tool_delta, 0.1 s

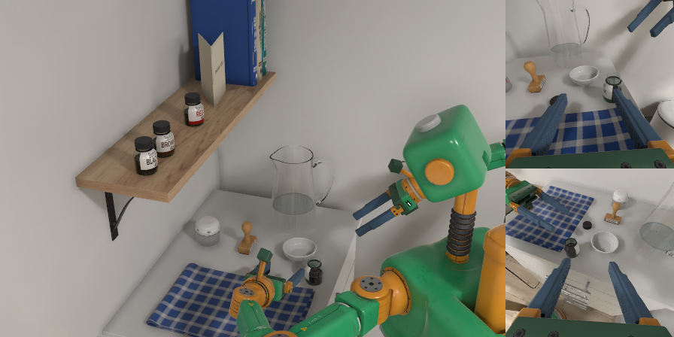R 232 888 1322, -79 62 2, 4 2 100, 60. L 48 951 1230, 38 31 87, 92 -3 -39, 72. Camera 1021, -1 49 87, 100 2 0

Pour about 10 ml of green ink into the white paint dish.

R500500500 L496522504485500511499
